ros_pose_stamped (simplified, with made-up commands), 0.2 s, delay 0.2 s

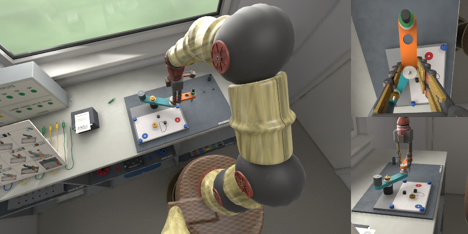R 512 136 144, 0 0 -100, -99 -17 0, 37. Camera 39 187 875, 44 -5 -90, -10 -99 0
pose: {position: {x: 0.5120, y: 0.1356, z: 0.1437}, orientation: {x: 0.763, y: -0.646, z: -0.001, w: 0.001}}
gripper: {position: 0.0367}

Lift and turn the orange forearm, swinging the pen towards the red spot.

pose: {position: {x: 0.5072, y: 0.1353, z: 0.1443}, orientation: {x: 0.653, y: -0.758, z: -0.002, w: 0.001}}
gripper: {position: 0.0269}
